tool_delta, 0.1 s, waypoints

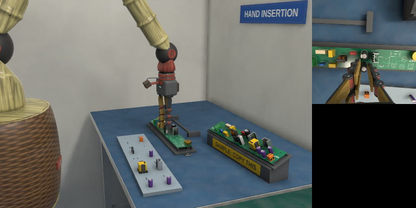R 35 401 1226, -1 100 -1, 39 0 -92, 16. Base. Camera 466, 0 25 97, 100 2 0

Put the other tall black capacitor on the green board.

R499501504499500500494 B500500500
